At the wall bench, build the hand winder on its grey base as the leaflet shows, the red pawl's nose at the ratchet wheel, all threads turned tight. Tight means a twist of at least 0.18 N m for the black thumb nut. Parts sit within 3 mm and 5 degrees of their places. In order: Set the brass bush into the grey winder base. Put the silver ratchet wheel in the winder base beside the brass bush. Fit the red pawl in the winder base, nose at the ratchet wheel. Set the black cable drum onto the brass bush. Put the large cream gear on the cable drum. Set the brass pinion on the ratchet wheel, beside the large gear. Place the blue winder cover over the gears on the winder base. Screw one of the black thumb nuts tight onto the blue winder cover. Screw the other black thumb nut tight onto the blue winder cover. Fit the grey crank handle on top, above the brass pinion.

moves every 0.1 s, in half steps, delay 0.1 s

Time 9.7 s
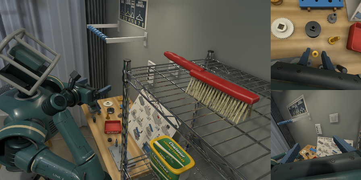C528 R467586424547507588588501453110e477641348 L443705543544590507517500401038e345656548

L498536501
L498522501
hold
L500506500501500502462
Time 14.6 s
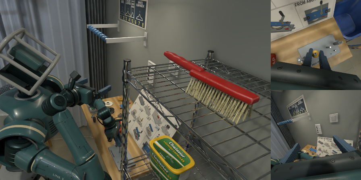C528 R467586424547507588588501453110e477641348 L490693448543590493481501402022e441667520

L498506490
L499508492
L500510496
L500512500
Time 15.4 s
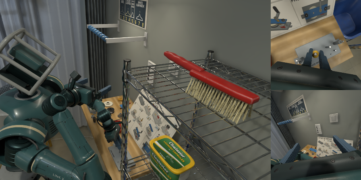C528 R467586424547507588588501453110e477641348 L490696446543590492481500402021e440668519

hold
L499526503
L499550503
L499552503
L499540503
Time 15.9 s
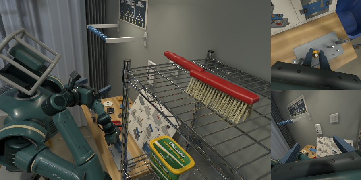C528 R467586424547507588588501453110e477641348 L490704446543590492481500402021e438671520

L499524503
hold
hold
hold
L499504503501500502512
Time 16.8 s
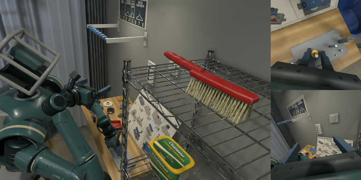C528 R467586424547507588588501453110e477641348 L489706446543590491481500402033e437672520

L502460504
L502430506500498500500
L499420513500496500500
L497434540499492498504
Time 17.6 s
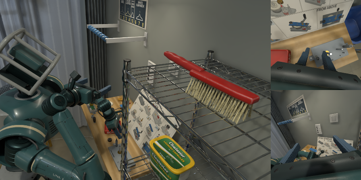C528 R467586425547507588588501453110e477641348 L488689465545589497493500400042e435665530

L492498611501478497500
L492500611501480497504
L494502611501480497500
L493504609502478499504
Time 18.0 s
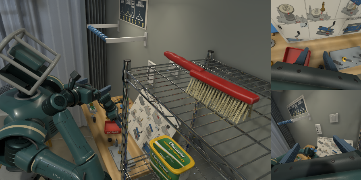C528 R467586425547507588588501453110e477641348 L487689492546588505511500401049e417660548

L491504610501478497500
L492506611501480497503
L492508611501480497500
L493510609501480497504
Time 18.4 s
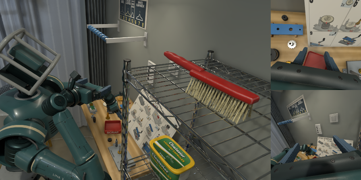C528 R467586425547507588588501453110e477641348 L485690516546588513526500404056e401654556

L493512609501480497500
L491518594502482499500
L494528570502486499500
L497526540502492499500
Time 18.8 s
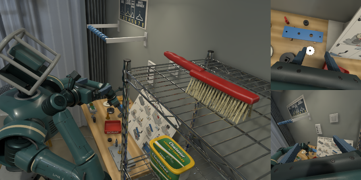C528 R467586425547507588588501453110e477641348 L484695536545587519539500408060e391650560

L498514516
L499504503
hold
hold
L499524498500498500474
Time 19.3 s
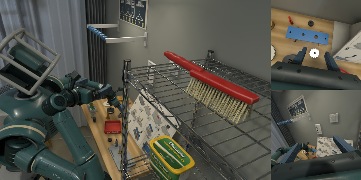C528 R467586424547507588588501453110e477641348 L484697538545587520540501408060e390649560

L497548499497498499500
L497554499
L498544501
L500526500
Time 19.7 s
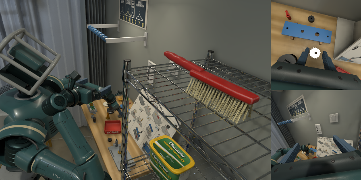C528 R467586425547507588588501453110e477641348 L483705538545587520541500409039e390652559

hold
hold
L499500498500500500466
hold
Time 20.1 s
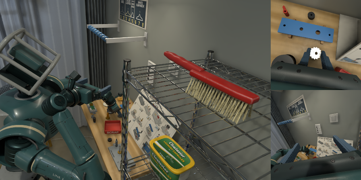C528 R467586424547507588588501453110e477641348 L483708538545587520541499409034e390653559

hold
hold
hold
hold
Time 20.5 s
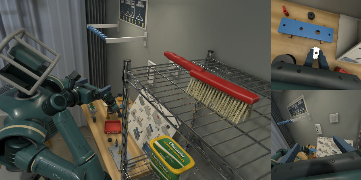C528 R467586424547507588588501453110e477641348 L483708538545587520541500409016e390653559

L500496500
L500476500
L500454500
L502448499
L500454500
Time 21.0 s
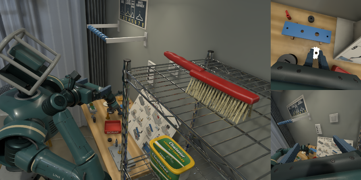C528 R467586425547507588588501453110e477641348 L483702538545587520541499409016e390651559

L500470500
hold
hold
hold
L505494470500506500500
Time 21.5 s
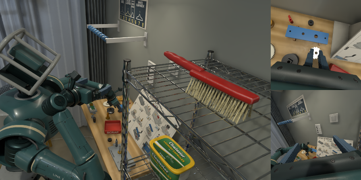C528 R467586425547507588588501453110e477641348 L483697538545587520541500409016e390650560

L508488436503512501500
L512484413503516501500e547520487
L514482401500518500500
L513482395500520500500
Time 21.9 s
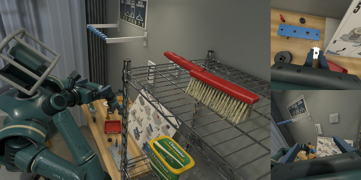C528 R467586424547507588588501453110e477641348 L485694524546587517532501405016e399654557

L512484393500520500500
L514486393498520501500
L514486393498520501500
L512488393500520500500
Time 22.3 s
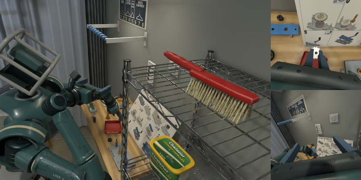C528 R467586425547507588588501453110e477641348 L488690500548587509517501401016e414661549

L513490395499520498500
L514490393499520498500
L513492395500520500500
L512492393500520500500
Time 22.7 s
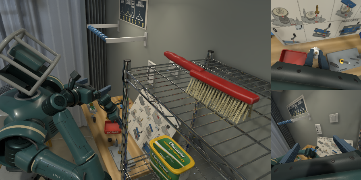C528 R467586425547507588588501453110e477641348 L491688477550587502502501400016e429665537

L512494393500520500500
L512496393500520500500
L512496393498520501500
L513498395498520501500
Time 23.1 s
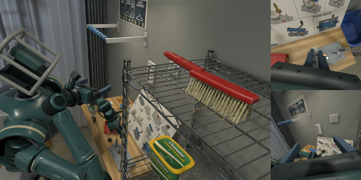C528 R467586424547507588588501453110e477641348 L493686454549587495487502401016e441665521

L513502400499520498500
L508522430499514498500
L504538462500508500500
L501530487
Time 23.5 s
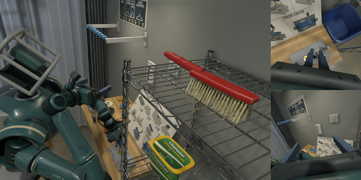C528 R467586424547507588588501453110e477641348 L495688436549587489476502403016e446665511

L499510498
hold
hold
hold
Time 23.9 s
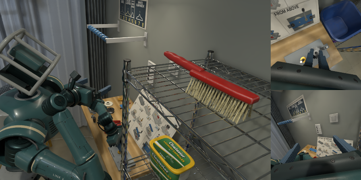C528 R467586424547507588588501453110e477641348 L495692435548587489474502403016e446667510

hold
L499500498498498501500
L497500497
L497504497500498500500
L499508498
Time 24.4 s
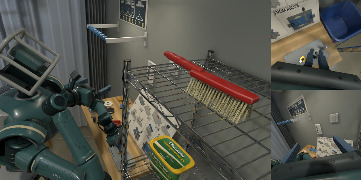C528 R467586424547507588588501453110e477641348 L495692434548587488475501403016e445667510

L500510500
L500510500
L500508500
hold
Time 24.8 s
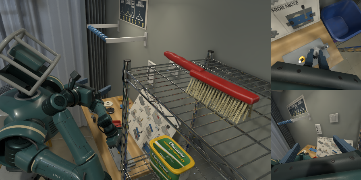C528 R467586425547507588588501453110e477641348 L495695434548587489476501403016e445668509

hold
hold
L500524500
L501546502
L499548503
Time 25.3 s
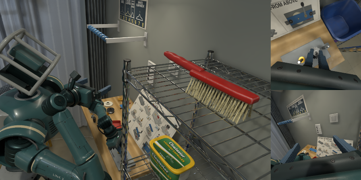C528 R467586424547507588588501453110e477641348 L495698434548587489476501403016e444669510

L501534502
L501518502
hold
hold
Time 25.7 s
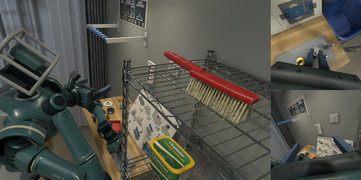C528 R467586424547507588588501453110e477641348 L495704434548587488476501403016e442672510

L500504500500500500510
hold
hold
L501502502
L501498502
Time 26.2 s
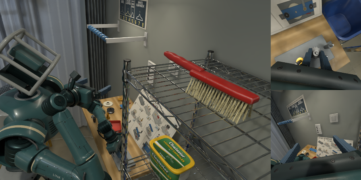C528 R467586424547507588588501453110e477641348 L495704434548587488475500403026e442672510

L501472502
L500442504
L492436533500502500500
L485450569501506502505
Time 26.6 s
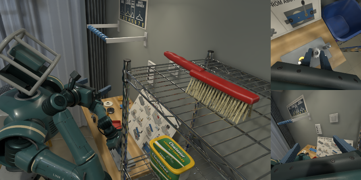C528 R467586424547507588588501453110e477641348 L494696435548587488475501403026e444670511

L484464593501508502500
L483474602501508502500
L483480606501508502500
L483484606499508503505
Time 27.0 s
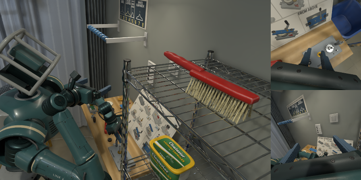C528 R467586424547507588588501453110e477641348 L491688459546588486469501405031e434664532

L486494607498508501500
L487500609500508500500
L488504609503506501500
L491504610501506502504
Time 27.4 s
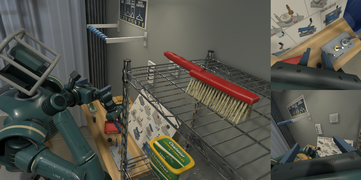C528 R467586425547507588588501453110e477641348 L488688482544588483464500407036e417659549

L494506611501506502500
L496506612500506500500
L497504609500506500500
L500502610503506501504
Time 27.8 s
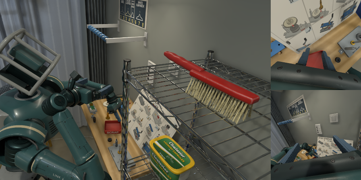C528 R467586424547507588588501453110e477641348 L487689507542588480459499409040e400651558

L502504610503506501500
L504506611500506500500
L508504609500506500500
L511504610503506501503
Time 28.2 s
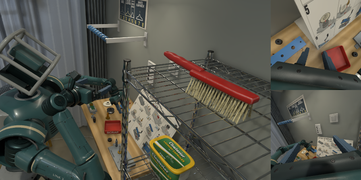C528 R467586424547507588588501453110e477641348 L488691530541589479455499411044e392647561

L513504609503506501500
L514504609
L516506608500504500500
L521506608501506502504
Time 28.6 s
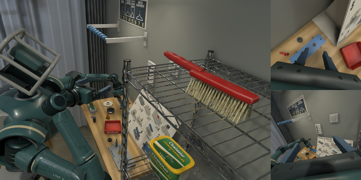C528 R467586424547507588588501453110e477641348 L491692554539589477452499412047e394647560

L525506609503506501500
L525510604503504501500
L519522579503504501500
L512530551
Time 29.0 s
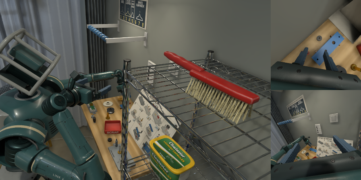C528 R467586425547507588588501453110e477641348 L497694575537590476448498415051e408648556

L508522525
hold
L501500502500500500500
hold
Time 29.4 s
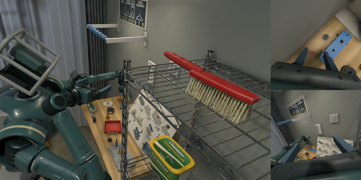C528 R467586424547507588588501453110e477641348 L498697578537590476447499415051e411648555

hold
L502520499497492493473
L503540501495484487500
L499550503495486487500
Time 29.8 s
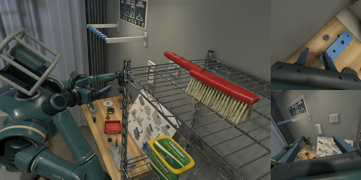C528 R467586424547507588588501453110e477641348 L498701578542587476452499412037e408651555

L499548503497492493500
L500532500498496496500
hold
hold
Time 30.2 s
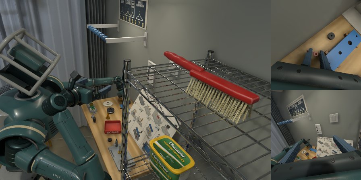C528 R467586424547507588588501453110e477641348 L498708578547585476456499410024e406654555

L500498500500500500476
hold
hold
hold
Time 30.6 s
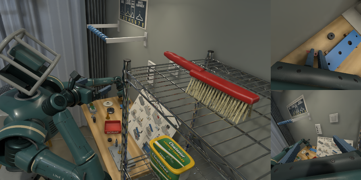C528 R467586424547507588588501453110e477641348 L498708578547585476456499410013e406654555

L500496500
L502476499
L502456499
L500450500
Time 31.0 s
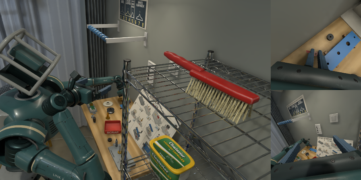C528 R467586425547507588588501453110e477641348 L498704578547585476456499410013e406653555

L498454501
L500472500
hold
hold
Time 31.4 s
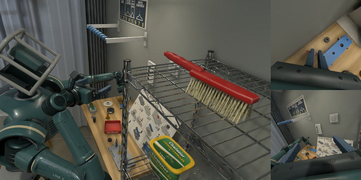C528 R467586424547507588588501453110e477641348 L498697578547585476456499410013e405650557

L500500500
L498500494
L492496471500496500500
L486492445500492500500
L481490421500488500500
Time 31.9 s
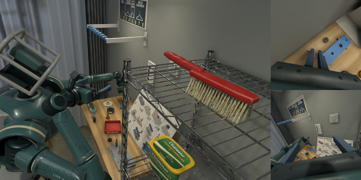C528 R467586425547507588588501453110e477641348 L497696574547585478458499409013e399650559

L478492405497486499500
L478492399497484499500
L481492395498484501500
L485492396500484500500
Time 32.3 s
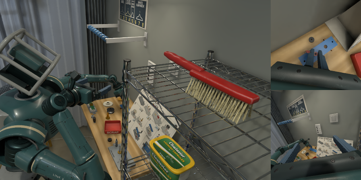C528 R467586425547507588588501453110e477641348 L492695557550585482467500405013e389647561

L489494399500484500500e494490502
L492494397497482499500
L494494396497482499500
L494496396498482501500
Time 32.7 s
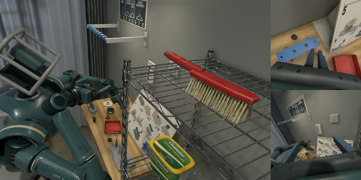C528 R467586425547507588588501453110e477641348 L489693532553585490482500402013e389646561

L498494399500480500500
L502496400500480500500
L504498399498480501500
L504496399498480501500
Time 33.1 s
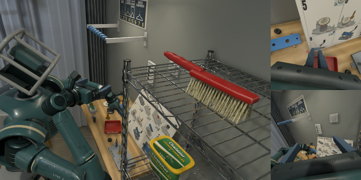C528 R467586424547507588588501453110e477641348 L489692510554584498496500400013e401656556

L506494398501480502500
L508496397501480502500
L508496399500482500500
L508496399500482500500e591514426
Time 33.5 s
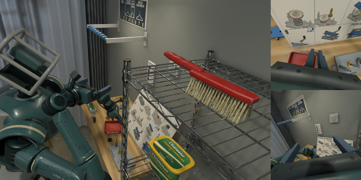C528 R467586424547507588588501453110e477641348 L490690490554584505509500400013e416664546

L508494399500480500500e596486428
L509492397500480500500e597466426
L508494399500480500500e590454420
L508494399500480500500e583448412
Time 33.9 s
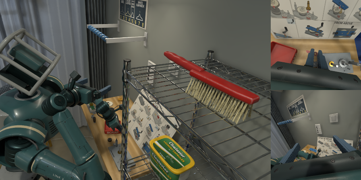C528 R467586424547507588588501453110e477641348 L491688468553584514524501403013e437662530

L508494397498480501500e573444405
L505496396498480501500e562442399
L501500398500480500500e550442395
L500514400499482498500e537448394
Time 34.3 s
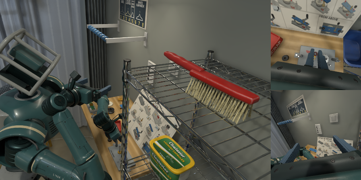C528 R467586424547507588588501453110e477641348 L493687446551583522538501408013e453650509

L499530408497484499500e524456400
L498544438498488501500e510480429
L499550470e501504465
L499534492
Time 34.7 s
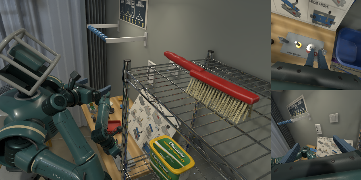C528 R467586424547507588588501453110e477641348 L493695427548583529550501413013e459642487

L499512498
L500500500500500500500
L500500500
hold
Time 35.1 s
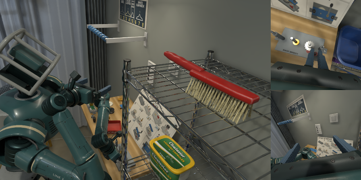C528 R467586424547507588588501453110e477641348 L493698427548583528550501413013e459643486

L498504501
L496506502
L498508501
L500510500
L500512500
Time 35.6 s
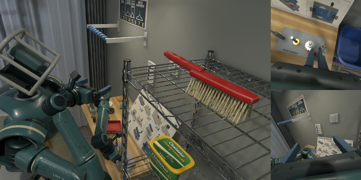C528 R467586424547507588588501453110e477641348 L492699427548583528550501413013e458644486

L500512500
L500510500
hold
hold
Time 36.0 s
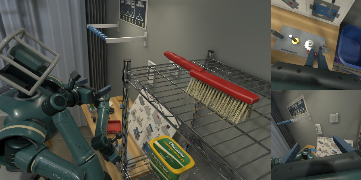C528 R467586424547507588588501453110e477641348 L492701427548583528550501413013e458645486

hold
L500510500
L500518500
L500514500499512498500
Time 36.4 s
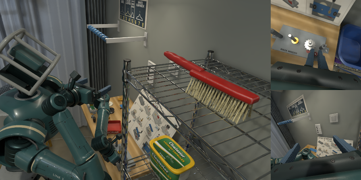C528 R467586424547507588588501453110e477641348 L492703427548583528550501413013e458645486

L500506500500522500500
L500502500500516500500
hold
hold
